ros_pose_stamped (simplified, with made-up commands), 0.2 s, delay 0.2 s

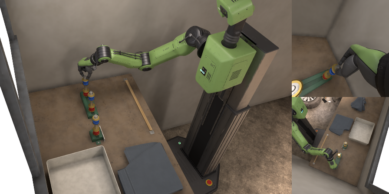R 557 -434 981, 1 -1 -100, 53 -85 1, 9, tips 16 30 125, 15 63 126, 7 45 70, -10 42 62. Base. Camera 972 683 2109, -41 -55 -73, -86 50 11
pose: {position: {x: 0.5574, y: -0.4343, z: 0.9815}, orientation: {x: 0.962, y: 0.275, z: 0.002, w: 0.006}}
gripper: {position: 0.0092}
thumb: {thumb_x: 0.0165, thumb_y: 0.0298, thumb_z: 0.1248}
index: {index_x: 0.0151, index_y: 0.0631, index_z: 0.1259}
middle: {middle_x: 0.0067, middle_y: 0.0449, middle_z: 0.0697}
ring: {ring_x: -0.0105, ring_y: 0.0420, ring_z: 0.0617}
base: {forward: 0.0000, left: 0.0000, turn_left: 0.000}

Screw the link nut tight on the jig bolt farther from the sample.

pose: {position: {x: 0.5575, y: -0.4344, z: 0.9816}, orientation: {x: 0.962, y: 0.274, z: 0.002, w: 0.007}}
gripper: {position: 0.0023}
thumb: {thumb_x: 0.0024, thumb_y: 0.0355, thumb_z: 0.1243}
index: {index_x: 0.0291, index_y: 0.0579, index_z: 0.1254}
middle: {middle_x: 0.0067, middle_y: 0.0448, middle_z: 0.0697}
ring: {ring_x: -0.0104, ring_y: 0.0420, ring_z: 0.0609}
